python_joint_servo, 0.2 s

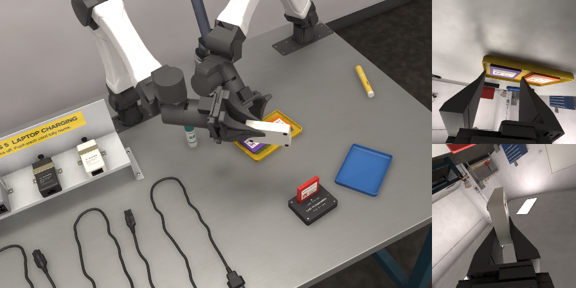R joints 6 0 131 -41 51 19, 485 -136 212, 70 71 0, -67 67 32, 18. L joints 64 34 84 48 129 69, 323 -75 30, 64 10 -76, -16 99 0, 65. Camera 1064 -492 918, -62 27 -73, 50 86 -11
right.servo_j([0.104, -0.007, 2.290, -0.708, 0.886, 0.325])
right.gripper.move(0.018)
left.servo_j([1.120, 0.596, 1.471, 0.835, 2.244, 1.199])
left.gripper.move(0.065)

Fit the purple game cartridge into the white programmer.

right.gripper.move(0.008)
left.servo_j([1.120, 0.603, 1.499, 0.801, 2.244, 1.199])
